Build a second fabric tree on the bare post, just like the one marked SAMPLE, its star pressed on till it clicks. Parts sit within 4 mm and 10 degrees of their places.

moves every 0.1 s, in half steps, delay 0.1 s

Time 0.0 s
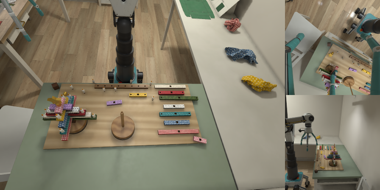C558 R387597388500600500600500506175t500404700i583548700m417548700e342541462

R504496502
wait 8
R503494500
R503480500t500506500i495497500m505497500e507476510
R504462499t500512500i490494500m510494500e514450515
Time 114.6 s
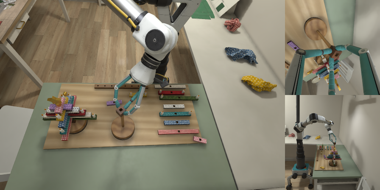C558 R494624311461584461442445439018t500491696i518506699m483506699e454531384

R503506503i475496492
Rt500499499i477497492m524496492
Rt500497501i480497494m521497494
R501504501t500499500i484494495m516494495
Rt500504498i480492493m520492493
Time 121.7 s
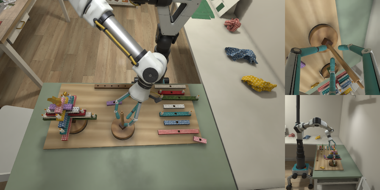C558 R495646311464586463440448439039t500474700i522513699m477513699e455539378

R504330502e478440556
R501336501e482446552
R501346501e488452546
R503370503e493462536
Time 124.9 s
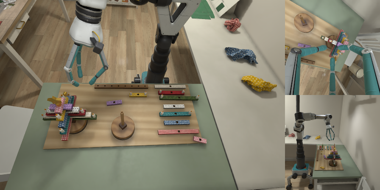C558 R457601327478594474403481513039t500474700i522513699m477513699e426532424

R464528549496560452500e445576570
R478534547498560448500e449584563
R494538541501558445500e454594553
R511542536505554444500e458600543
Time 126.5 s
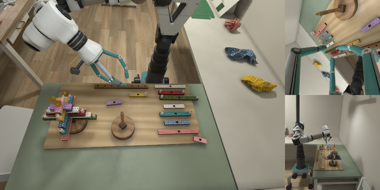C558 R498617338566575492475532591039t500474700i522513699m477513699e416594418

R644478498524492491500e549522393
R643476505523492498500e553512395
R640472510520490504500e559494392
R635470517518490511500e561480395
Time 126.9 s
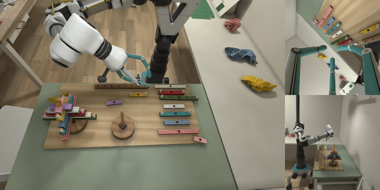C558 R518615339569572503473522594039t500474700i522513699m477513699e423597405

R631468521516490515500e565464397
R623468528512490519500e567454404
R615470531510492523500e572446410
R605472534507494526500e570436420
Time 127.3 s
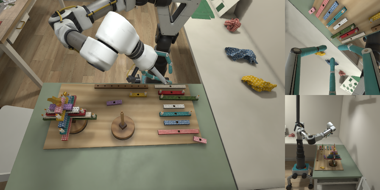C558 R541610343562577515466509593039t500474700i522513699m477513699e437590383

R595476535504496529500e568426429
R585480536501498531500e568422438
R573484536500500533500e567418446
R565486533499500534500e569418453
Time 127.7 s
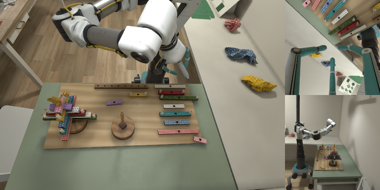C558 R555607348549585519463501593039t500474700i522513699m477513699e450577371

R554490529496502534500e568414462
R546490526493504534500
R537492523492506532500
R530494521490508531500e551418488
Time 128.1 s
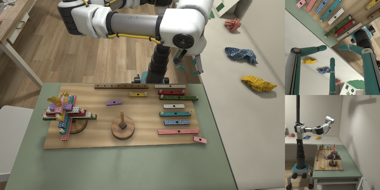C558 R563606353532593517464496593039t500474700i522513699m477513699e461564365

R525496515489508529500e550414495
R518496514487510528500e542416502
R514496512489510526500e545436499
R511496509489510524500e540444502
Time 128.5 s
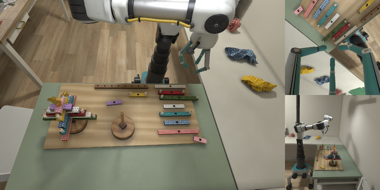C558 R566606355516598510469496595039t500474700i522513699m477513699e470551364

R508496506489508521500e534450504
R505494506489506518500e529456506
R504496504491506514500e522464507
R503496503494506511500
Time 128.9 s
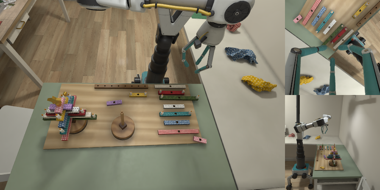C558 R566606355505600503474498597039t500474700i522513699m477513699e476543365

R501496501494504508500
R501496501495504507500
hold
hold
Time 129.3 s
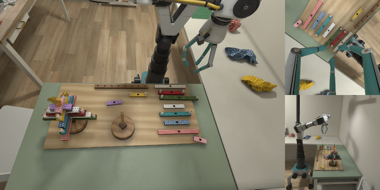C558 R565606355501600500477500597039t500474700i522513699m477513699e478540365

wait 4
R504500504
hold
hold
hold
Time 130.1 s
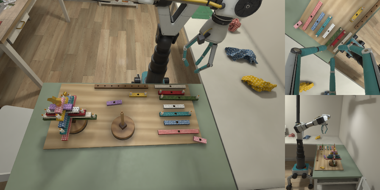C558 R566606355500600500477500597039t500474700i522513699m477513699e478540365

R503500503t500499500i501501500m499500500
R507512505500504500500i502501500m499501500
R512528508500508500500t500499500
R519558509500512500500t500499500e506518489
R524586511500514500500e512528484
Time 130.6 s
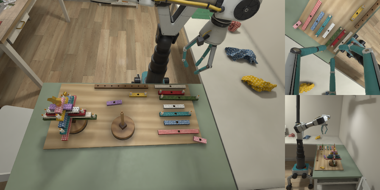C558 R567610355500600500481500598042t500473700i524514699m477514699e479541364

R525616512500516500500
R525634512500516500500
R524646511500516500500
R521650511500514500500
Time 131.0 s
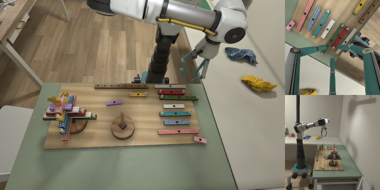C558 R571630357500600500489500599042t500472700i524514699m476514699e483549360

R518652511500512500500
R515650511500510500500
R511638509e521568481
R508622506499504499500
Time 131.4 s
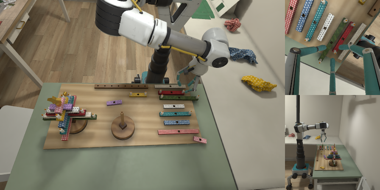C558 R573655358499600501496499600042t500472700i524514699m476514699e488561356

R505596506499502499500
R504572504
R503542503
hold
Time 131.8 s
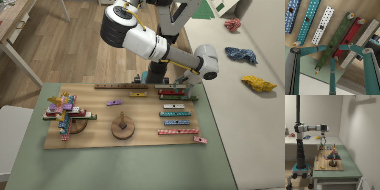C558 R574669358500600501497499600042t500472700i524514699m476514699e490568354

R501506501
hold
hold
hold
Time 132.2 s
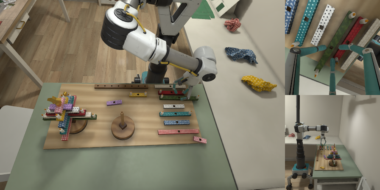C558 R574670358500600500496500600042t500472700i524514699m476514699e490569354

hold
R501512501
R503524500
R503532500
R503528500
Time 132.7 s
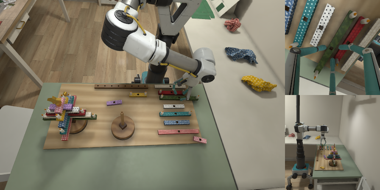C558 R574673358500600500497500600042t500472700i524514699m476514699e490571354

R501520501
R501514501
R501508501
Ri500501501
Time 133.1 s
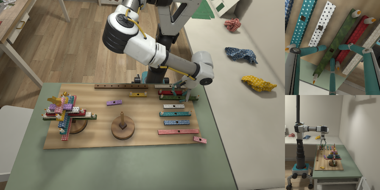C558 R574676358500600500496499600042t500472700i524513699m477514699e491572354

hold
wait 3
R500498500
hold
hold
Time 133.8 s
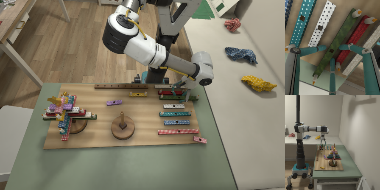C558 R574676358500600500496500600042t500472700i524514700m477514699e491573354

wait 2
Rt500505500i495497500m504498501
hold
Rt500505500i495497500m504497500
Rt500505500i495497500m505496500
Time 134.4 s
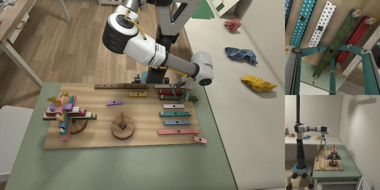C558 R573676358500600500497500600034t500477700i520512700m480512700e491573354

Rt500505500i495497500m505497500
Rt500500499i499499500m505497500
Rt500500499i501500499m506496499
Rm506495499
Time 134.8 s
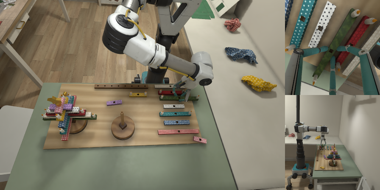C558 R573676358500600500497500600028t500478700i517511700m485510700e491573354

Rt500506498i492495497m507495497
Rt500520494i476485491m521486490
Rt500532488i464478482m534478481
Rt500536485i469477483m531476481
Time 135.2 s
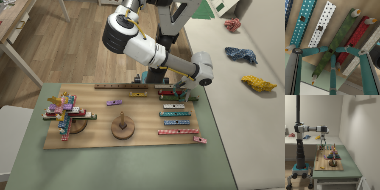C558 R573676358500600500497500600013t500479699i505507696m496508697e491573354

R501488501t500536484i476478485m525476483
R501468501t500534486i476477485m524474484
R494438497t500532487i476475484m523473483
R486408494500496500500
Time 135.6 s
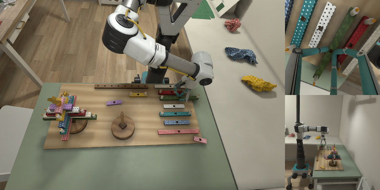C558 R573674357500600500497500600011t500480698i505507696m497508696e490570354

R470384485500492500500i477475485m522472484e452436519
R450368472500486500500
R432366462500482500500i479475485m521472484
R417370454500478500500
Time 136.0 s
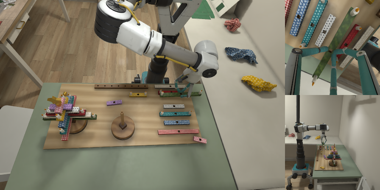C558 R568656354500600500492500600011t500479698i505506696m497506696e480560358

R403380448500476500500i480475486m520472485
R394390440500472500500
R387400436499470501500t500534486i481475486m518472485
R381410433499468501500e408480557
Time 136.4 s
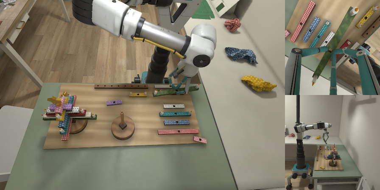C558 R552637345501600500478500597011t500479698i505506696m497506696e463554366

R377418431499468501500t500535486i483475487m517471486
R373426429499468501500
R369434428497466500500i484474487m516471486
R366444425497464500500i484474488m515471487
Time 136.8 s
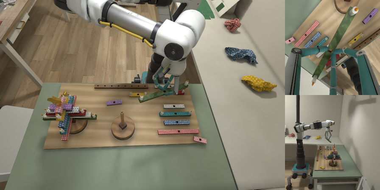C558 R532624333501600499461501592010t500478698i505505696m497505696e450553375

R363452422499464501500
R360464422499464501500i486474488m513471487
R366480425499466501500e462512532
R377498431497468500500
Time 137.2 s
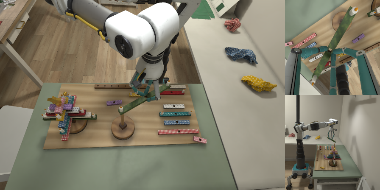C558 R509616320502600499443502582010t500478698i505504696m497505696e442555381

R402516446497474503500i487474489m512471488
R434532463497480503500
R464532481t500537485i488473488m512472488
R485522492
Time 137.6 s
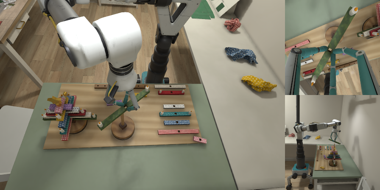C558 R493619311502600499432503573010t500477698i505504696m496504696e439558383

hold
R501500501
hold
hold
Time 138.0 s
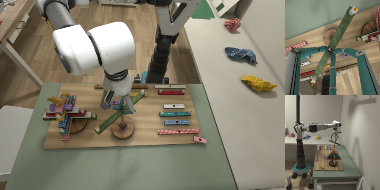C558 R492622310502600498431503572010t500477698i505504696m497504696e439558383

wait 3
R504496504
hold
hold
Ri489473489
hold
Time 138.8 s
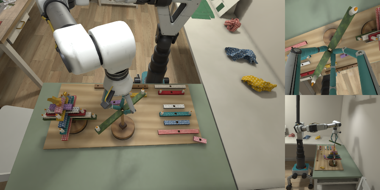C558 R492622310502600498431503572010t500477698i505504696m497504696e439558383

hold
R501504504500504500500
R498512507499506501500
R498520507
R500522506
